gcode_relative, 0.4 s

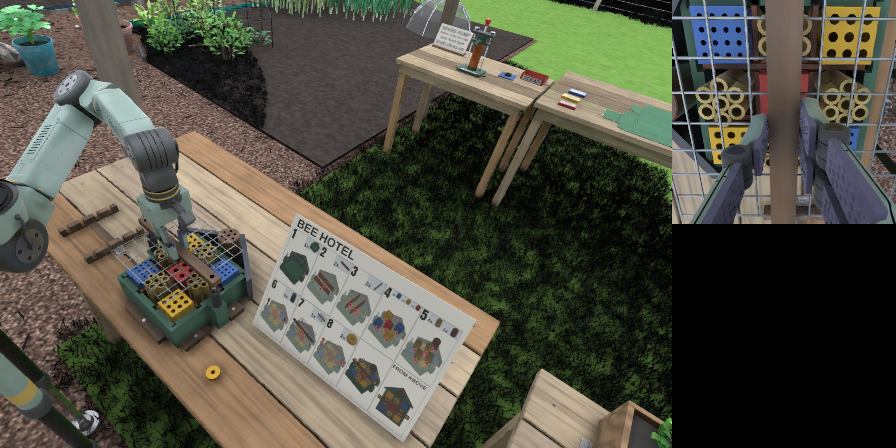R 470 -194 181, 0 0 -100, -100 -1 0, 21. Base. Camera 207 -785 821, 61 41 -68, 63 -77 10

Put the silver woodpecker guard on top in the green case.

G91 G1 X0.3 Y0.0 Z-23.7 A0.0 B0.0 C0.0 S0.3
